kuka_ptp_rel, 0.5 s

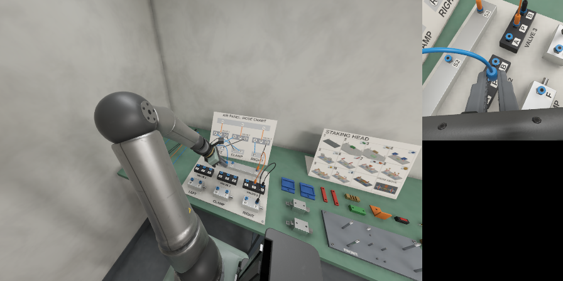R joints 17 24 -52 128 -37 36 113, 100 -415 170, -54 -35 -76, -54 84 0, 11. Torso joints 507. Base. Head -67 39. Camera -33 71 729, 31 -71 -63, -92 -40 0

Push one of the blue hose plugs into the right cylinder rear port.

PTP_REL {A1 3.32, A2 1.59, A3 -8.17, A4 10.42, A5 0.10, A6 -6.11, A7 6.80}
GRIP(0.4)
